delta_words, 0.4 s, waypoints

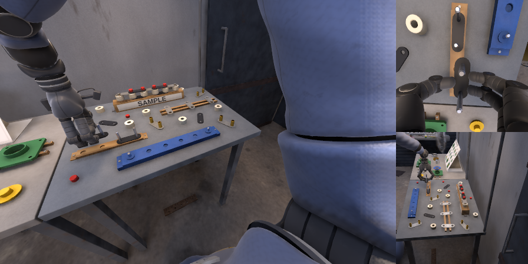R -370 311 343, -1 100 0, 45 0 -89, 24, tips 0 -25 159, 15 22 160, -15 22 160. Base. Camera 385, 0 64 77, 100 0 0

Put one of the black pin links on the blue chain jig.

R right 161 down 16 near 6 tipaway 0 close 15t500508496i500494497m500494497 B500500500
